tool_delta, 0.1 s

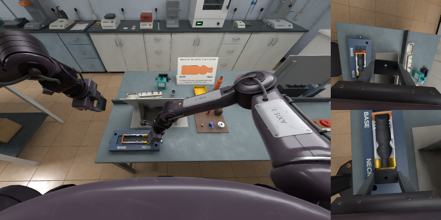R -86 643 267, -39 92 -1, -2 0 100, 56. L -301 386 323, -5 94 34, 0 -34 94, 56. Base. Head 0 53. Camera 719, 0 80 59, 100 0 0

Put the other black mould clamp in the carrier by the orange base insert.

R505500503500500500490 L500500499500500500490 E500500
